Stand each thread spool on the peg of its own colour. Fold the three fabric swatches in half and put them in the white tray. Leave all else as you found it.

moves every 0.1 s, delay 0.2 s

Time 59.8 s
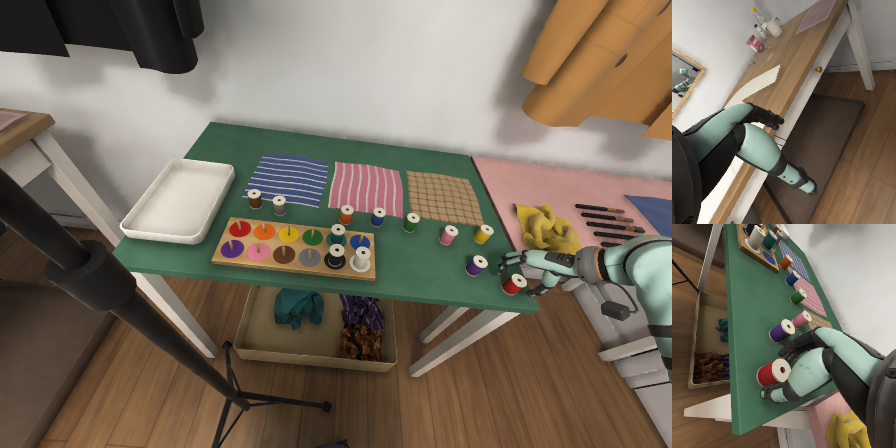C549 R605612317500600500434500575048t513509605i518569606m503569606e622589232 L350578250500600500590500456081t513510603i518411604m503411605e386509170 E480532

Rt500505500i500496500m500495500
R500499499
Ri500495500m500495500
Rt500504500i500494500m500494500
Rt500504500i500494500m500494500
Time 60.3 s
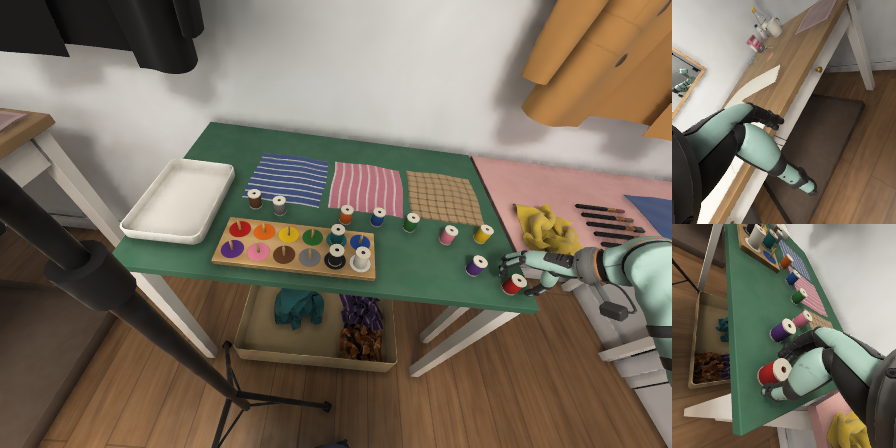C549 R605612317500600500434500575041t513512605i518566606m503565606e622589232 L350578250500600500590500456081t513510603i518411604m503411605e386509170 E480532

Rt500504500i500493500m500494500
Rt500505500i500493500m500494500
Rt499505500i500493500m500494500
Rt499506500i500493500m500494500
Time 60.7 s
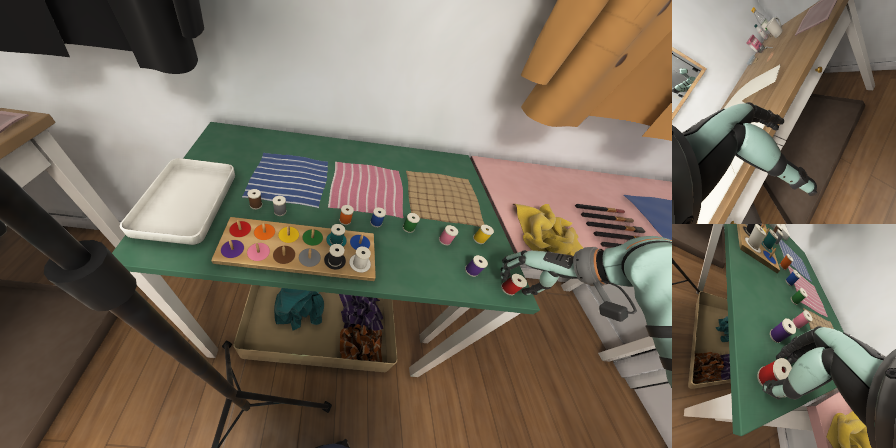C549 R605612317500600500434500575029t513517605i518558606m504558606e622589232 L350578250500600500590500456081t513510603i518411604m503411605e386509170 E480532

Rt500501499m500494499
Rt501505499i499496499m500498499
Rt501510498i499495498
Rt501515496i499494497m500498498
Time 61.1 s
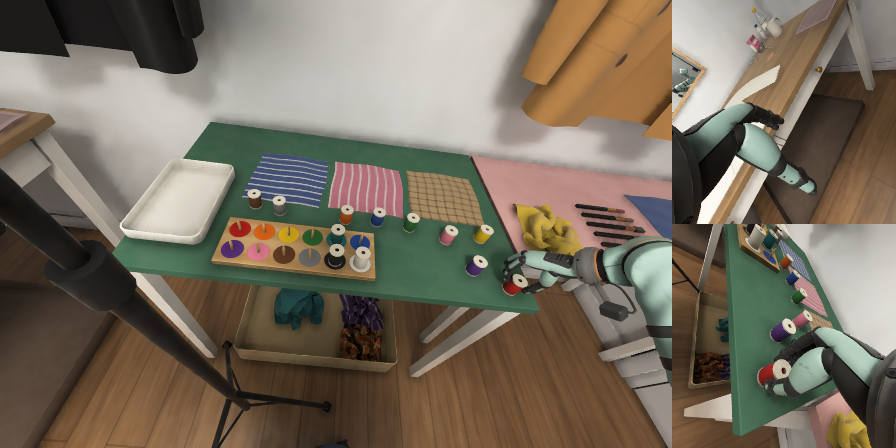C549 R605612317500600500434500575024t513517605i518553606m503554606e622589232 L350578250500600500590500456081t513510603i518411604m503411605e386509170 E480532

Rt501514497
Rt501513497i500492497m500495498
Ri500491498
hold
